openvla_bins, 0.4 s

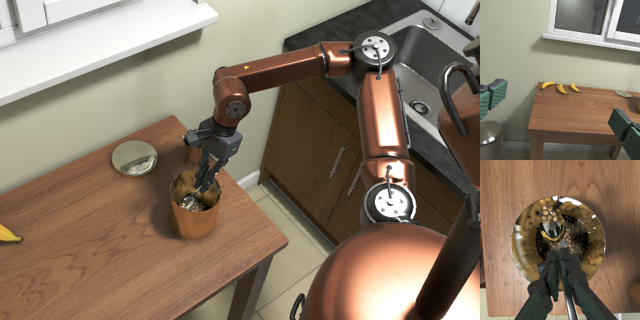R -95 60 1407, -29 74 61, -76 -57 33, 5. L -268 579 744, -56 -64 52, 80 -28 52, 138. Camera 2034, 13 -62 -77

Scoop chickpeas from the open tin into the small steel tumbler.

138 114 126 84 95 147 0 128 128 128 128 128 128 255
